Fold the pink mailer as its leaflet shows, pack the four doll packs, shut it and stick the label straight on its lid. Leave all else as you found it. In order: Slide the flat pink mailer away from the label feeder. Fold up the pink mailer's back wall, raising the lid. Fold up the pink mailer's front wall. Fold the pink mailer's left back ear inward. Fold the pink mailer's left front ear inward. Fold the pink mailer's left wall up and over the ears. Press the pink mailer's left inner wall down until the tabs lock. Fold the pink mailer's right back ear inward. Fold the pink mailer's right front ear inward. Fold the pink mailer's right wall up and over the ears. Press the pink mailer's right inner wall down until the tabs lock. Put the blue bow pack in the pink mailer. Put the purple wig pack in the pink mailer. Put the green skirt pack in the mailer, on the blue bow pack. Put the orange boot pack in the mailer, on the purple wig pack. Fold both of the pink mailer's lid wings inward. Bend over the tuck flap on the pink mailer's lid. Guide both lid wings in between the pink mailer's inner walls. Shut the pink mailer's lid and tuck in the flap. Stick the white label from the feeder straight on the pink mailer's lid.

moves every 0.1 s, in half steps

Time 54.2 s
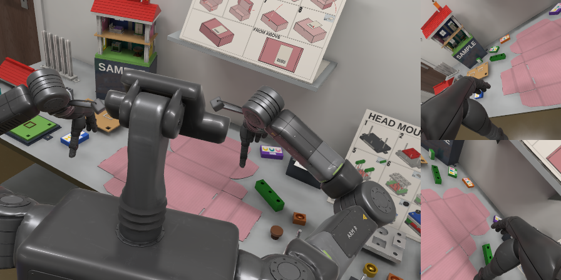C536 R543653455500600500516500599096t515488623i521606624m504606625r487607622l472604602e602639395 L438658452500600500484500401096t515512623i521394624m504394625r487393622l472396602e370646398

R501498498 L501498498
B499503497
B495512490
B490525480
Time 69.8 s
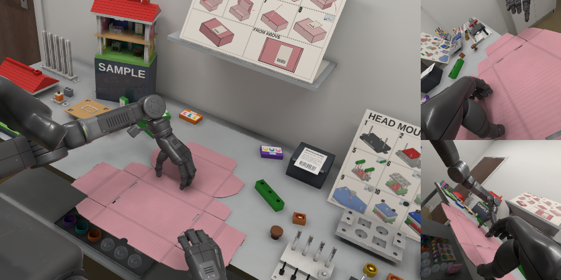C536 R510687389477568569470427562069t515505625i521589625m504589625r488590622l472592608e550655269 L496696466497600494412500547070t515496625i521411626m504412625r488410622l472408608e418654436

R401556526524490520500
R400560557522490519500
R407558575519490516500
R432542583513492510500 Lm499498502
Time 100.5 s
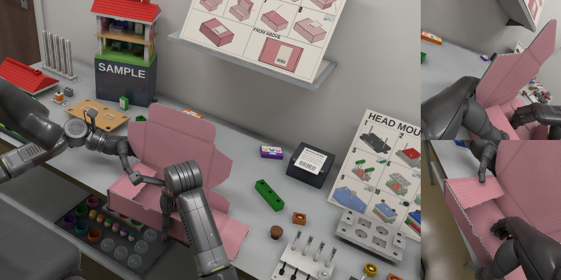C536 R496694426495599484492515599082t515496624i520596625m504590624r488589622l473589609e534683351 L478682463569530435432499427096t518510623i521395624m504394625r487393622l472398604e371685425

Lt487495500
L498510504504500500500
Lt485495499
hold
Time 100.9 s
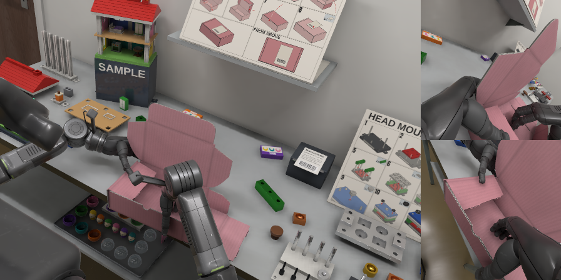C536 R496694426495599484492515599082t515497624i520596625m504591624r488589622l473589609e534683351 L478683463570530435432499427096t518510623i521395624m504394625r487393622l472398604e371685425

Lt484495499
hold
Lt484495499
Lt483495499
hold
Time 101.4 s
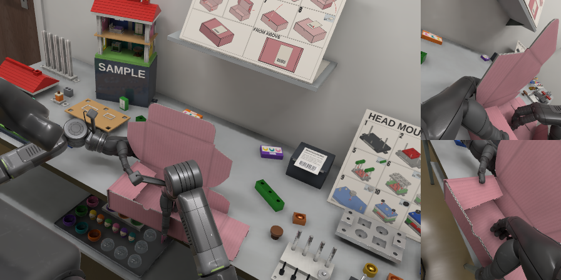C536 R496694425495599484492515599082t515497624i520596625m504591624r488589622l473589609e534683351 L478683463570530435432498427096t518510623i521395624m504394625r487393622l472398604e371685425

Lt482495499
hold
Lt482495499
Lt481495499
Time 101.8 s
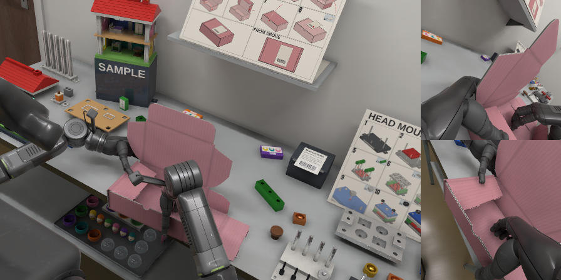C536 R496694425495599484492515599082t515497624i520596625m504591624r488589622l473589609e534683351 L478683463570530435432498427096t517509623i521395624m504394625r487393622l472398604e371685425

hold
Lt481495498
L497492505
L497464505
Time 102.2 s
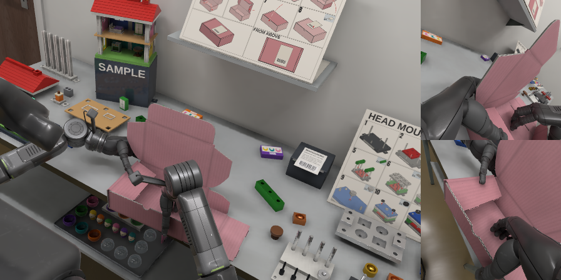C536 R496694425495599484492515599082t515497624i520596625m504591624r488589622l473589609e534683351 L478682463570530435432498426096t514508624i521395624m504394625r487393622l472398603e371685426

L503462504t482496497
L512486497t488498498
L516518494t496498499
L511534496t499498500
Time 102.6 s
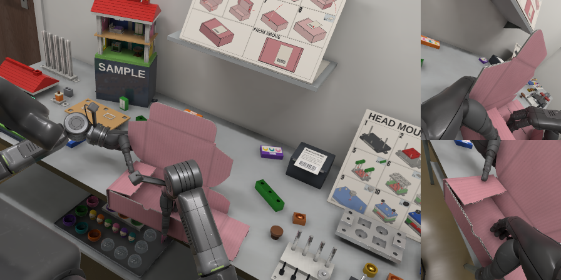C536 R496694426495599484492515599081t515497624i520596625m503590624r488589622l473589609e534683351 L479678463570531435432499427096t503508622i521395624m504394625r487393622l472398603e372683427

L500538500t500498500
L491534500t498499500
L491528500t498500499
Lt495501499
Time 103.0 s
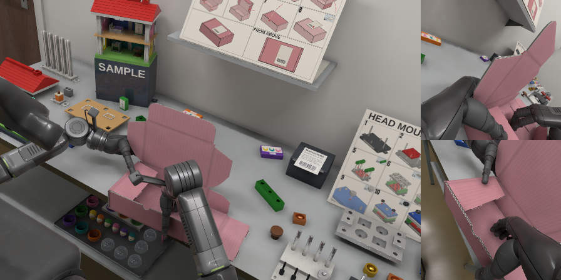C536 R496694426495599484492515598081t515497624i520596625m504590624r488589622l473589609e534683351 L479682463570530435432499427096t516506624i521395624m504394625r487393622l472398603e372685426

Lt496503498
Lt493503498
Lt493504498
hold
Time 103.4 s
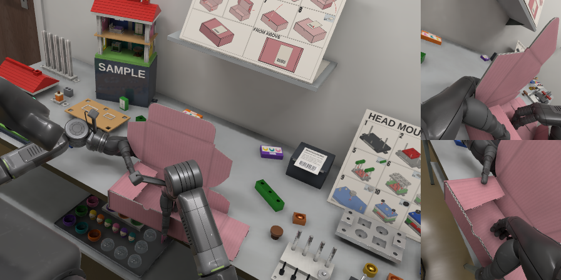C536 R496694426495599484492515599081t515497624i520596625m504590624r488589622l473589609e534683351 L478683463569531435432499427096t521508623i521395624m504394625r487393622l472397603e372685425

hold
hold
Lt492502499
hold
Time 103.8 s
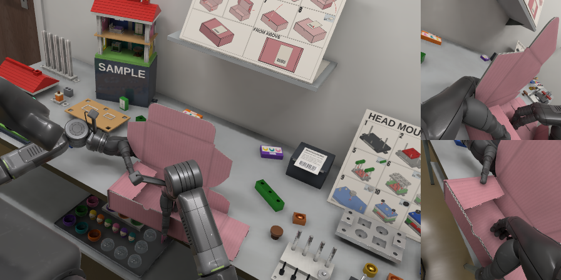C536 R496694426495599484492515599081t515497624i520596625m504590624r488589622l473589609e534683351 L478683463570531435432499427096t521510623i521395624m504394625r487393622l472397603e372685425

hold
Lt492502498
hold
hold
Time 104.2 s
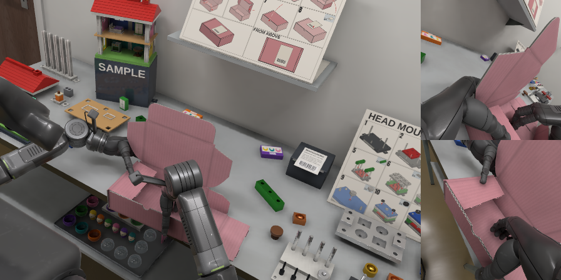C536 R496694426495599484492515599081t515497624i520596625m504590624r488589622l473589609e534683351 L478683463570531435432499427096t521510623i521395624m504394625r487393622l472397603e372685425

hold
Lt492501499
Lt492501499
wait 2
R501516494i501498500
R501504494t500501500i501499500m500504501r500501500l499503499 L498510499
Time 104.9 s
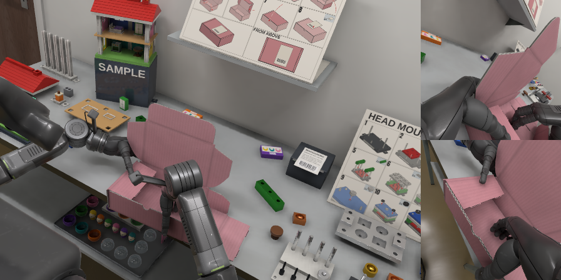C536 R496694426495599484492516598081t515497624i520596625m504591624r488589622l473589609e534683351 L478683463570531435432499427096t521511622i521395624m504394625r487393622l472397603e372685425

R501490494t500499500i501501500m500506501r500505500l499506498 L498512499
R500472496t499498500i501504500m501507501r500510500l500508497
R501454498i500504500m501506500r500510500l500508497
R500440500t499499500m500504500r500506500l500506497e519454525
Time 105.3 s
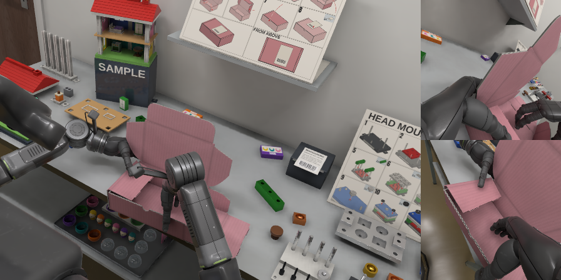C536 R496690425494598481492518598088t515495624i521599625m504597625r488598622l473596606e535681354 L478684463569531435432499427096t522512622i521395624m504394625r487393622l472397603e372686425

R498436499500496500500t500504500i500496500m500496500r500497500l500497501e532438522
R494440499504486497500t500510500i500490500m500490500r500489500l500491503e529444518
R487448500508472497500t500513500i500488500m500488500r500489500l500488503 L499508497
R478450505511458496500t500513500i500488500m500488500r500489500l499488501
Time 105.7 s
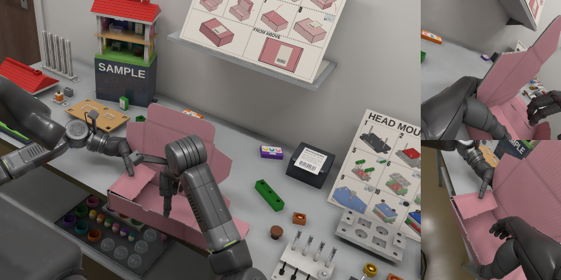C536 R495679425497598483483516597072t515503624i521590625m504590625r488590622l473586610e539671358 L478684463570531435432499427096t522512622i521395624m504394625r487393622l472396603e371686425

R472448509514450498500t500513500i500488500m500488500r500488500l499493499
R461454512515448496500t500502500i500499500m500499500r500494500l499501498
R451466514515448496500t501511500i500495500m500498500r500494500l500502499 Lt491500499
R443480517515448496500t500501500i500498500m500498500r500498500l500499500
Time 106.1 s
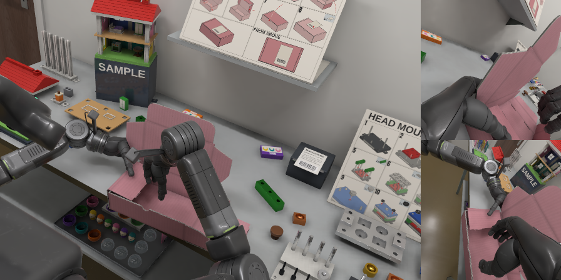C536 R487670429505600494448508585052t515515624i521581626m504583625r488580622l472582609e538666363 L478684463569531435432499427096t522512622i521395624m504394625r487393622l472396603e371686425

R440492518515446496500t500504500i500495500m500495500r500496500l500497500
R438498519515446496500t500501500i500496500m500495500
R438500519515446496500t500510499i500495500m500498500
R440502520515448496500t502524495i500488498m500495499e475494526
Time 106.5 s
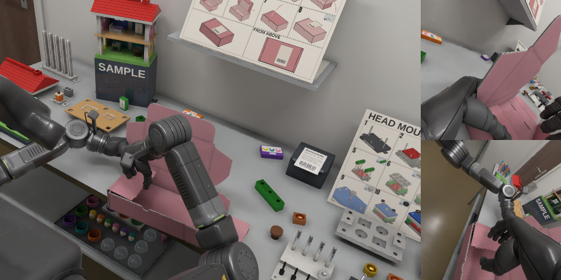C536 R475670433508600506421502562040t515521624i521575625m504577625r488577622l472579609e532665368 L478684463569531435432499427096t522512622i521395624m504394625r487393622l472396603e372686425

R440506520515450496500t500503500i500497500m500498500e485482522
R444514520512460497500t499492501i500503500m500499500e486486520
R448520517510470498500
R460524514
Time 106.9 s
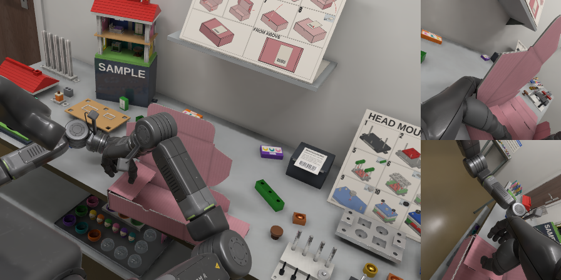C536 R464673438507598516408500540042t515519624i521576625m504576625r488577622l472579609e529663373 L478684463569530435432499427096t523512622i521395624m504394625r487393622l472396603e371686425

R471520510502494501500t500497500m500501500
R487514505
R496504500
hold
hold
